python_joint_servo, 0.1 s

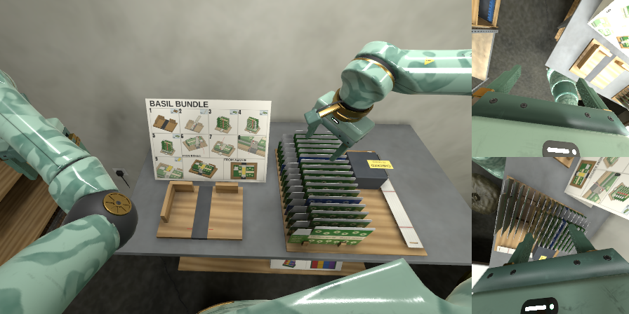R joints 110 69 -117 123 -123 85 -82, 395 -318 311, 18 1 -98, 91 37 16, 70. L joints 55 -24 39 90 55 163 66, 492 287 300, 0 0 -100, 0 -100 0, 110. Torso joints 516. Base. Head -15 50. Camera 96 -20 699, 62 -17 -77, -26 -97 0
right.servo_j([1.914, 1.203, -2.050, 2.141, -2.144, 1.481, -1.433])
right.gripper.move(0.070)
left.servo_j([0.952, -0.411, 0.681, 1.565, 0.958, 2.853, 1.145])
left.gripper.move(0.110)
torso.move(0.516)
base.move(0.000, 0.000, 0.000)
head.move(-0.262, 0.872)

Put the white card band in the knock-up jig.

right.servo_j([1.901, 1.354, -2.040, 2.152, -2.221, 1.491, -1.233])
left.servo_j([0.952, -0.411, 0.681, 1.566, 0.957, 2.853, 1.145])
head.move(-0.260, 0.872)
